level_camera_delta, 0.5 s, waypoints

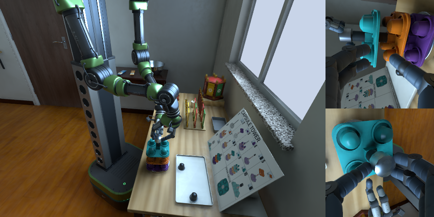R -1 538 606, -43 90 1, -90 -43 0, 27, tips 0 -19 145, 12 27 146, -12 22 146. L -2 605 700, -2 15 -99, 0 99 15, 27, tips 0 23 146, 12 -22 147, -12 -22 146. Base. Camera 722, 1 53 85, 100 -3 0

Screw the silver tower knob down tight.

R501500496499522499485t500508498i500493499m500495499 L500500500500500500501m500500500 B500500500
